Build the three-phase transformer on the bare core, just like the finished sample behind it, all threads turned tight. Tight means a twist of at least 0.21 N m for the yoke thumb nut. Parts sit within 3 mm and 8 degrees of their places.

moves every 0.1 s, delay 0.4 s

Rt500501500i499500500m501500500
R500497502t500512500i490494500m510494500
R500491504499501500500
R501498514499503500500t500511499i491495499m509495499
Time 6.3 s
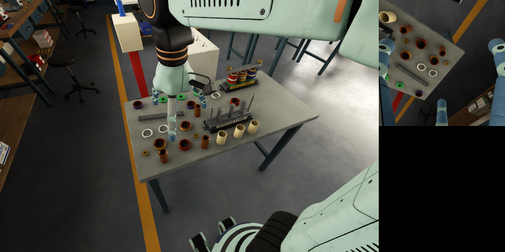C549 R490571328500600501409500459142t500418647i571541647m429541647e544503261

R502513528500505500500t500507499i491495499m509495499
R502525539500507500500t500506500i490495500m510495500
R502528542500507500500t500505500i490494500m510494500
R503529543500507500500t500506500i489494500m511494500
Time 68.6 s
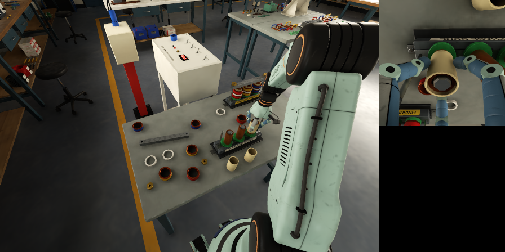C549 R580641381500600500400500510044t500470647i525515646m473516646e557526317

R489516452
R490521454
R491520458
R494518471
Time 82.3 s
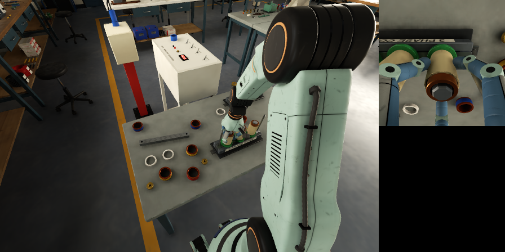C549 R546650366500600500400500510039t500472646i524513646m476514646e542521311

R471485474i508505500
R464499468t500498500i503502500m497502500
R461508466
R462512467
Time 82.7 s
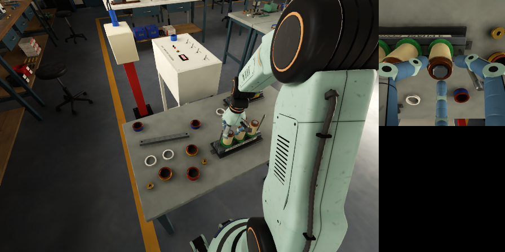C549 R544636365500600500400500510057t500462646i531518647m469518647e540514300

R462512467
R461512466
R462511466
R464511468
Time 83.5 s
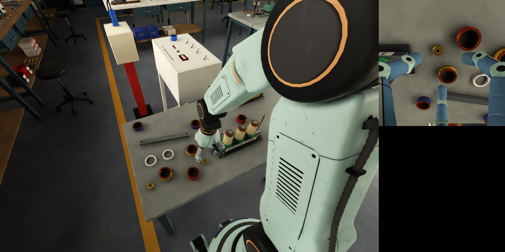C549 R512642336501600501400500510069t500458646i536521647m463521647e530510289

hold
R500500500
hold
R500501500
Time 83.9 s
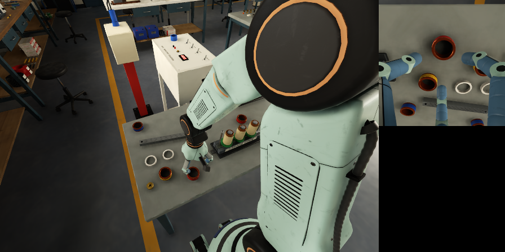C549 R502645328500600500400500510069t500458646i536521647m463521647e527510288

R501507501
R501515501
R501526500
R501535500
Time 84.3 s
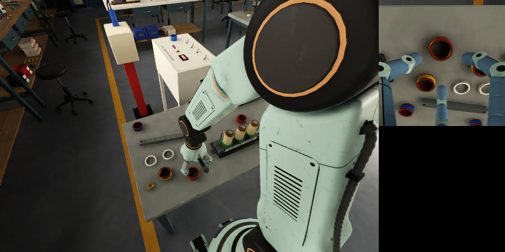C549 R502645328500600500400500510069t500458646i536521647m463521647e527510288

R500536500
R500533500
R500523500
R500515500
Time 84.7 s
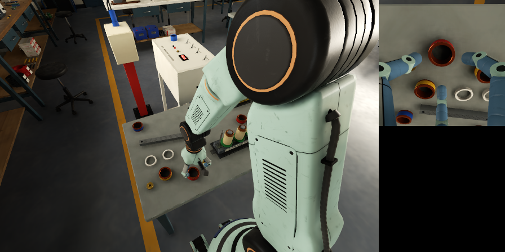C549 R502655328500600500400500510069t500458646i536521647m463521647e522515297

R500507500
hold
R500500500
hold
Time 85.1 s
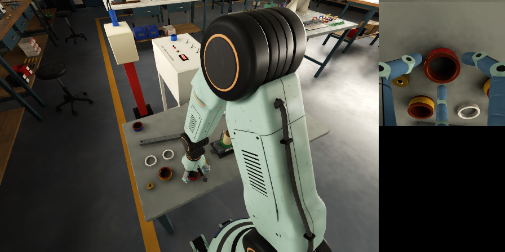C549 R502666328500600500400500510069t500458646i536521647m463521647e517522305

Rt500505501i495497500m505497500
Rt500511501i490494500m511494500
Rt500512500i490494500
Rt500502500i498499500m502499500
Rt500505498i493496498m506497498
Rt500510496i486492495m513493495
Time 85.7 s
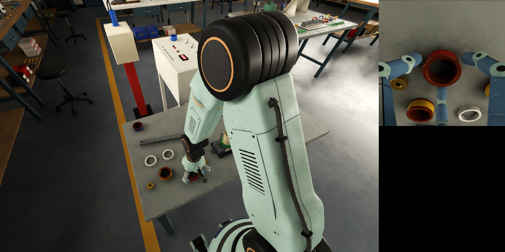C549 R502667328500600500400500510064t500460647i535520647m465520647e517522306

R500499500t500513495i483490493m516491493
R500491500t500512496m515491494
R501482500i484490494
R503470502
R506458506
R511453511
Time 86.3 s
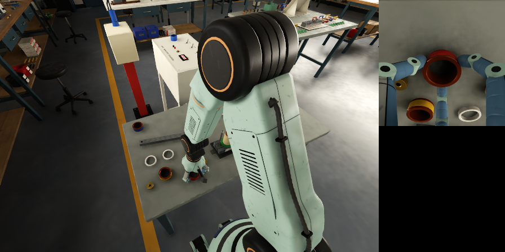C549 R502666328500600500400500510052t500466646i530518646m471517646e518521304

R517455516
R524459521
R528465525
R532469529
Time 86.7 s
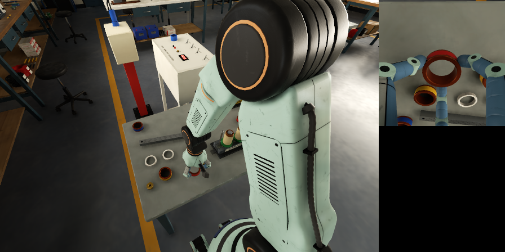C549 R504652330499600500400499510052t500466646i530517646m471516646e526512293

R534474529
R535475530
R535474531
R535475531
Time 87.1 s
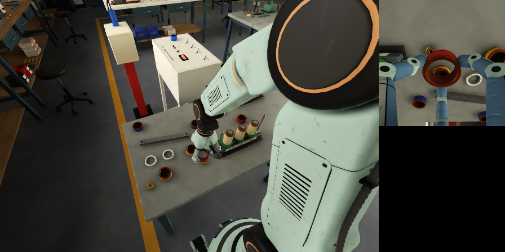C549 R515635339499600500400499510052t500466646i530517646m471516646e534508285

R535477531i485489494
R534487530
R531500528
R522518519
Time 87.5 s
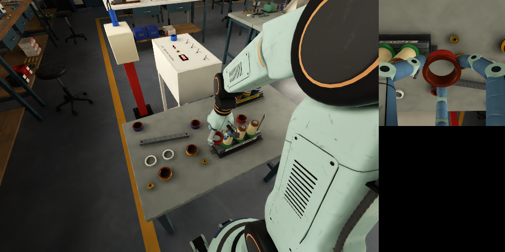C549 R530623352499600500400499510052t500466646i530517646m471516646e538508286

R511531509
R504530503
R501520500
R499509499
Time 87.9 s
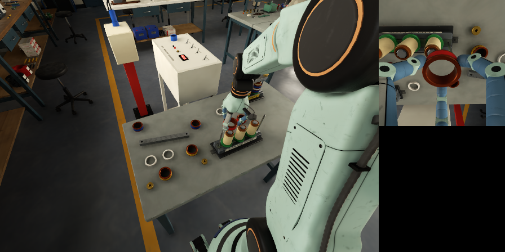C549 R543619363500600499400500510052t500465646i530517646m471516646e541510292

hold
hold
hold
R500507501
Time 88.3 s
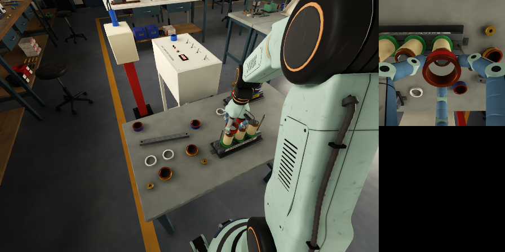C549 R546631366500600500400500510052t500465646i530517646m471516646e542514300

R500515501
R500518501
R500518500
R500520500
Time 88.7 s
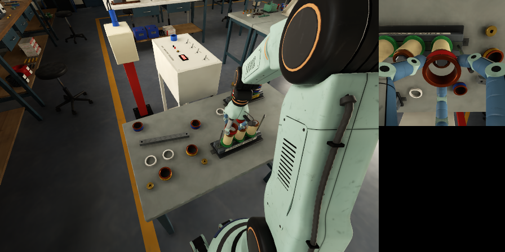C549 R546631366500600500400500510052t500465646i530517646m471516646e542514301

R500524500
R500527500
R500529500
R500524500
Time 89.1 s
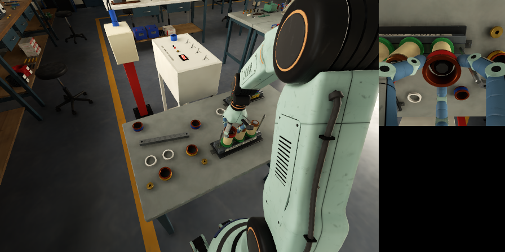C549 R546640366500600500400500510052t500465646i530517646m471516646e542517306

R500515500
R500506499
hold
hold
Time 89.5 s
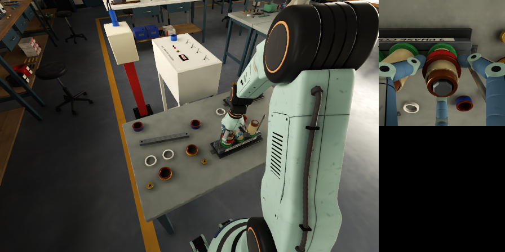C549 R546652366500600500400500510052t500465646i530517646m471516646e542523313

hold
R500500500t500509498i488492496m510494497
Rt500503499i496497499m504498499
R500493500t500499500i501501500m499501500
